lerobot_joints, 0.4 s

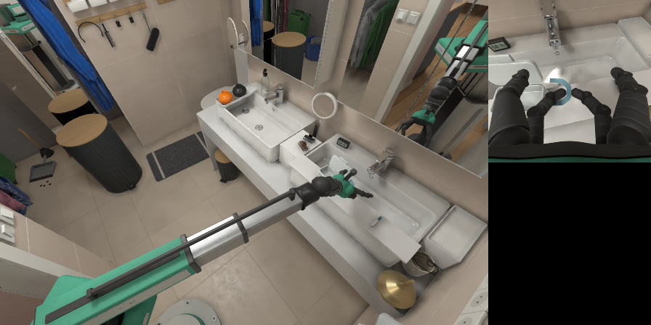R joints 55 149 192 -1 -36 91, 635 -838 249, 46 -67 -58, -82 -57 0, 126, tips 18 -71 148, 18 72 147, -18 10 146, -18 -14 146. Torso joints 830. Camera 58 -518 1079, 62 15 -77, 14 -99 -8
{"j1.pos": 55.0, "j2.pos": 148.8, "j3.pos": 192.4, "j4.pos": -0.9, "j5.pos": -35.6, "j6.pos": 90.9, "grip.pos": 100, "thumb_x.pos": 18.4, "thumb_y.pos": -70.6, "thumb_z.pos": 147.7, "index_x.pos": 18.4, "index_y.pos": 71.5, "index_z.pos": 146.8, "middle_x.pos": -18.4, "middle_y.pos": 9.6, "middle_z.pos": 146.1, "ring_x.pos": -18.4, "ring_y.pos": -13.8, "ring_z.pos": 146.4, "t1.pos": 829.6}

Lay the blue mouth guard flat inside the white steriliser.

{"j1.pos": 49.9, "j2.pos": 146.4, "j3.pos": 189.0, "j4.pos": -0.9, "j5.pos": -35.1, "j6.pos": 91.1, "grip.pos": 100, "thumb_x.pos": 18.4, "thumb_y.pos": -70.6, "thumb_z.pos": 147.8, "index_x.pos": 18.4, "index_y.pos": 71.8, "index_z.pos": 146.7, "middle_x.pos": -18.4, "middle_y.pos": 5.2, "middle_z.pos": 144.9, "ring_x.pos": -18.4, "ring_y.pos": -9.3, "ring_z.pos": 145.0, "t1.pos": 829.6}
